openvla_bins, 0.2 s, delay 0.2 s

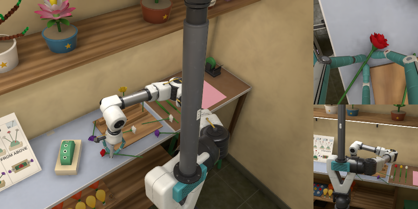R -219 244 1362, -16 65 75, 3 -75 66, 15, tips 0 -5 197, 15 10 200, -15 10 200. Base. Camera 1152, 5 -72 -70

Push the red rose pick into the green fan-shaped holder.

128 124 124 128 128 128 16 128 128 128 128 128 128 128 128 128 128 128 128
